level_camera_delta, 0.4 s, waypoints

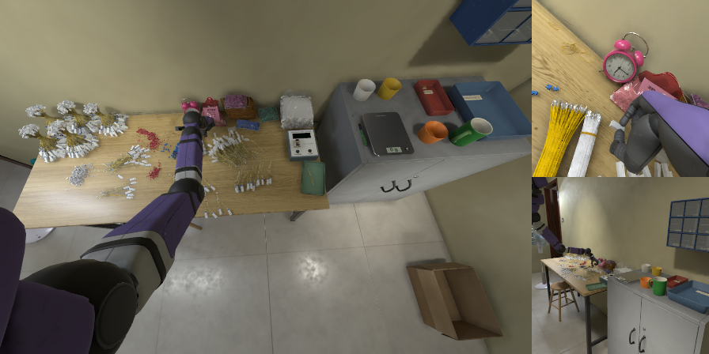R -313 791 559, 0 100 -9, -9 9 99, 0, tips 17 37 104, 19 58 104, 7 33 79, -8 30 72, -18 31 64. Base. Camera 813, 0 93 36, 100 0 0

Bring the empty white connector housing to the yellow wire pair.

R511461478516505501501t500501499i500497499m500500500r500500499l500500501
